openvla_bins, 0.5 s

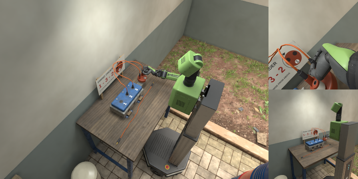R 73 -175 1705, -95 30 -1, -25 -79 56, 3, tips 19 34 106, 18 59 108, 6 45 61, -10 44 55. Base. Camera 1389, 1 -62 -78

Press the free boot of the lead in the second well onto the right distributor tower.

128 128 129 128 128 128 34 127 114 133 126 143 133 128 128 130 128 127 130 128 128 128
